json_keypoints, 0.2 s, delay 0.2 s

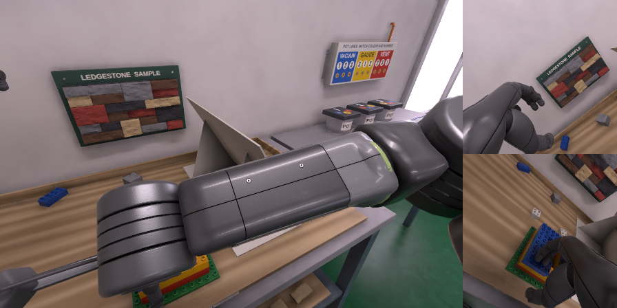R 356 139 91, -5 -2 -100, 87 49 -5, 47, tips 15 14 124, 23 75 125, 6 76 121, -10 40 66, -22 40 59. L 448 368 360, 49 18 -85, -80 -30 -52, 50, tips 15 -15 124, 24 -79 125, 6 -80 125, -10 -40 66, -22 -39 60. Base. Camera 172 5 427, 88 4 -48, 4 -100 -1
{"right": {"points": [362.1, 141.6, 211.1, 327.1, 123.1, 93.0, 385.2, 155.7, 89.5], "thumb": [15.2, 13.7, 124.5], "index": [23.1, 75.3, 124.7], "middle": [6.1, 75.6, 121.0], "ring": [-10.2, 40.5, 65.8], "little": [-21.9, 39.6, 58.9]}, "left": {"points": [389.0, 345.6, 461.9, 419.9, 357.3, 341.4, 475.8, 378.1, 378.0], "thumb": [15.1, -14.5, 124.2], "index": [23.8, -79.3, 125.2], "middle": [6.1, -79.7, 125.2], "ring": [-10.3, -40.4, 66.4], "little": [-21.7, -38.8, 59.7]}, "base": [0.0, 0.0, 0.000]}

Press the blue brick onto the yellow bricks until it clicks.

{"right": {"points": [362.9, 141.4, 210.6, 319.7, 117.6, 95.1, 384.0, 153.8, 87.4], "thumb": [15.2, 14.6, 124.5], "index": [24.2, 84.0, 125.7], "middle": [6.1, 84.2, 128.6], "little": [-20.8, 38.6, 60.1]}, "left": {"points": [398.3, 352.8, 452.6, 427.3, 364.7, 331.6, 483.0, 387.4, 367.4], "thumb": [15.4, -15.0, 124.2], "index": [23.8, -79.2, 125.2], "middle": [6.1, -79.5, 125.2], "ring": [-10.3, -40.5, 66.5], "little": [-21.5, -38.7, 59.8]}}
